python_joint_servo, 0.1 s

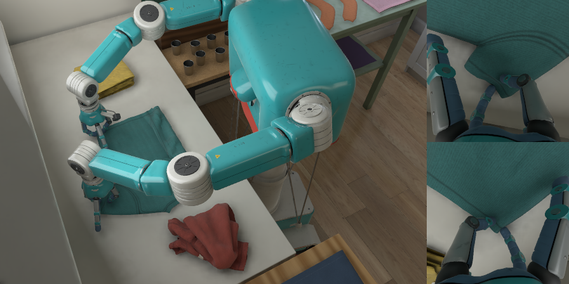R joints 94 18 -98 43 109 -74 28, 595 -91 793, 0 -1 -100, 98 22 0, 15, tips 0 -14 123, 96 0 108, 0 15 123, -96 0 108. L joints 85 32 -83 55 -86 78 -153, 599 177 793, 1 0 -100, -98 22 -1, 16, tips 0 14 123, 97 0 108, 0 -15 123, -96 0 109. Torso joints 355. Base. Camera 431 798 1799, -15 -59 -79, -97 24 1
right.servo_j([1.636, 0.318, -1.711, 0.758, 1.898, -1.286, 0.488])
right.gripper.move(0.015)
right.move_thumb(0.000, -0.014, 0.123)
right.move_index(0.096, 0.000, 0.108)
right.move_middle(0.000, 0.015, 0.123)
right.move_ring(-0.096, 0.000, 0.108)
left.servo_j([1.487, 0.563, -1.449, 0.968, -1.508, 1.363, -2.670])
left.gripper.move(0.016)
left.move_thumb(0.000, 0.014, 0.123)
left.move_index(0.097, 0.000, 0.108)
left.move_middle(0.000, -0.015, 0.123)
left.move_ring(-0.096, 0.000, 0.109)
torso.move(0.355)
base.move(0.000, 0.000, 0.000)

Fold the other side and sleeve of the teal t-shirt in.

right.servo_j([1.635, 0.331, -1.715, 0.785, 1.894, -1.275, 0.501])
right.gripper.move(0.008)
right.move_thumb(0.000, -0.010, 0.124)
right.move_index(0.095, 0.000, 0.109)
right.move_middle(0.000, 0.010, 0.123)
left.servo_j([1.484, 0.576, -1.450, 0.996, -1.511, 1.359, -2.655])
left.gripper.move(0.009)
left.move_thumb(0.000, 0.010, 0.123)
left.move_middle(0.000, -0.010, 0.123)
